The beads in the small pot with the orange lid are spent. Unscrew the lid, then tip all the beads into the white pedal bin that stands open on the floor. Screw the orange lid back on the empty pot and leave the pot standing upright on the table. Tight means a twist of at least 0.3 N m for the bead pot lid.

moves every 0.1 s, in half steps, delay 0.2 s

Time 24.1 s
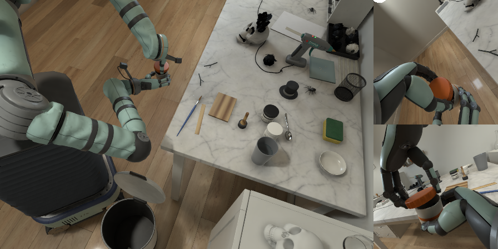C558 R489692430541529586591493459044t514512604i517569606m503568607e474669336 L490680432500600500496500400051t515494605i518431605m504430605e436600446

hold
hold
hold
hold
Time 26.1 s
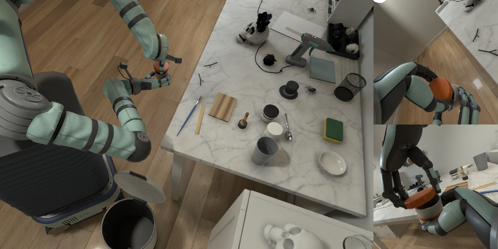C558 R489692430541529586591493459044t514512604i517569606m503568607e474669336 L490680432500600500496500400051t513494605i518431605m503430605e436600446

hold
hold
hold
hold
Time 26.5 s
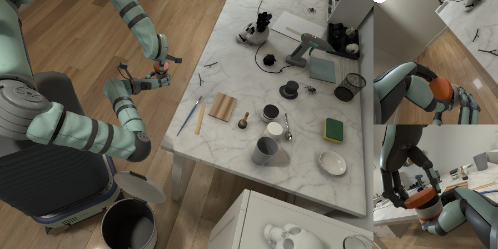C558 R489692430541529586591493459044t514512604i517569606m503568607e474669336 L490680432500600500496500400051t513494605i518431605m503430605e436600446

hold
hold
hold
hold
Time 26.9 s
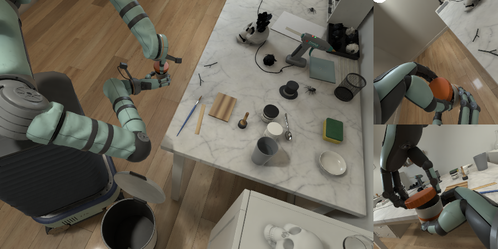C558 R489692430541529586591493459044t514512604i517569606m503568607e474669336 L490680432500600500496500400051t513494605i518431605m503430605e436600446

hold
hold
hold
hold
